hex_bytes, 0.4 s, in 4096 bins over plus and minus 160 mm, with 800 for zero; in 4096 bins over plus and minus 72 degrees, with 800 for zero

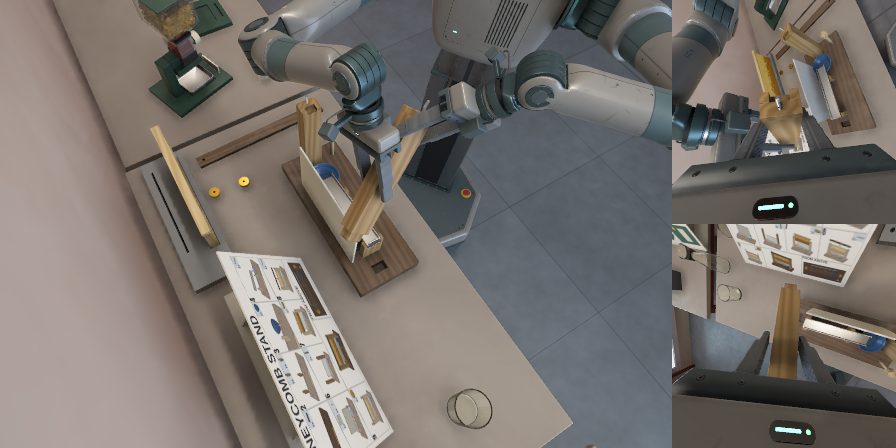R 93 750 436, 20 94 -27, -55 34 76, 53. L 144 677 507, -69 71 11, 72 66 23, 54. Base. Camera 1178, 1 91 42, 100 -1 0

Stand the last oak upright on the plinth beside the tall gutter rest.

8058036BF80080080095F800800800800800800A74800800800
